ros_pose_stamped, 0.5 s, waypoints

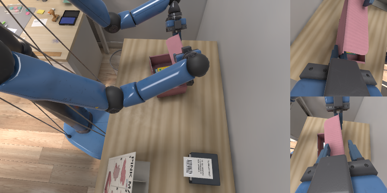R 574 66 974, -3 75 -66, 98 16 14, 60. L 571 191 901, 11 -71 -69, -99 -15 0, 8. Base. Camera 430 -447 1591, -4 45 -89, 100 -1 -5
right_pose: {position: {x: 0.5735, y: 0.0661, z: 0.9737}, orientation: {x: -0.566, y: -0.714, z: -0.311, w: 0.270}}
right_gripper: {position: 0.0598}
left_pose: {position: {x: 0.5708, y: 0.1914, z: 0.9005}, orientation: {x: 0.697, y: -0.601, z: 0.296, w: 0.256}}
left_gripper: {position: 0.0076}
base: {forward: 0.0000, left: 0.0000, turn_left: 0.000}

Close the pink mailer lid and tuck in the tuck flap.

right_pose: {position: {x: 0.5749, y: 0.0656, z: 0.9715}, orientation: {x: -0.564, y: -0.714, z: -0.318, w: 0.265}}
right_gripper: {position: 0.0597}
left_pose: {position: {x: 0.5602, y: 0.1906, z: 0.8999}, orientation: {x: 0.697, y: -0.601, z: 0.296, w: 0.256}}
left_gripper: {position: 0.0499}
base: {forward: -0.0001, left: 0.0001, turn_left: 0.001}
